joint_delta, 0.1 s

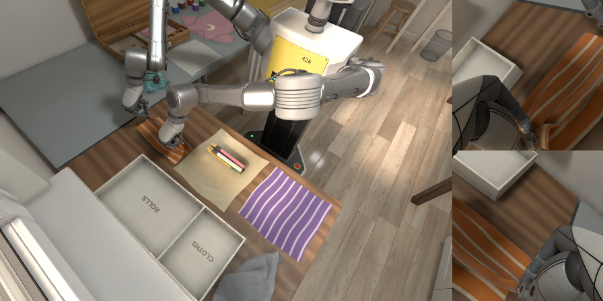R joints -56 142 35 113 94 -34 52, 571 -391 63, -32 0 -95, 95 1 -32, 0, tips 18 45 133, 18 58 135, 7 48 68, -12 47 60. L joints 110 14 -102 89 92 -57 81, 579 -187 59, -33 11 -94, -89 29 34, 0, tips 18 -44 133, 18 -59 134, 7 -48 68, -11 -46 60. Torso joints 600. Base. Camera 881 251 774, -46 -32 -83, -64 77 6

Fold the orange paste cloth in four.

R498502500502504497499500t501518492i504481491m500500500r500500500 L496500503499510495497501t502484493i503516493m500500501r500501501 B500500500
